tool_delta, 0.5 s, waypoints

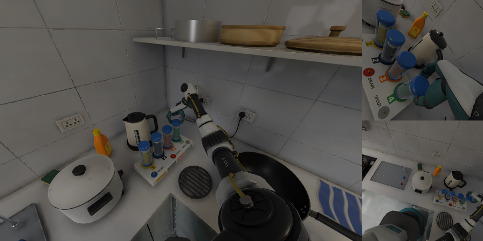R -19 466 640, 1 100 2, -100 1 7, 50, tips 15 14 124, 24 79 126, 7 80 125, -10 40 60, -21 40 54. Base. Head -45 34. Camera 1465, 1 58 81, 100 -2 0

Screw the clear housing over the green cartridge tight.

R501501500500500606485t502521496i499490499m500490498r500501497l500501497 B500500500 E500500
